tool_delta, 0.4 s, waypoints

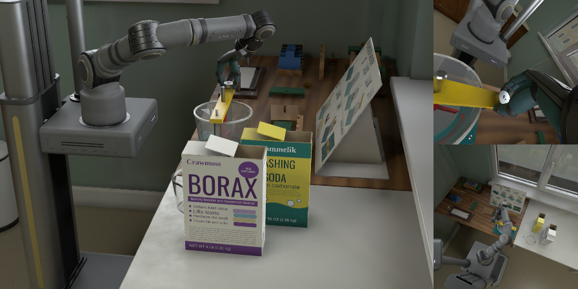R 25 646 1798, 0 100 0, -76 0 65, 28, tips 12 19 105, 17 59 106, 4 60 105. Base. Camera 821, -1 42 91, 100 1 0

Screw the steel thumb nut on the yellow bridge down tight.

R500501500500500575479t502514497i500489498m500495499 B500500500
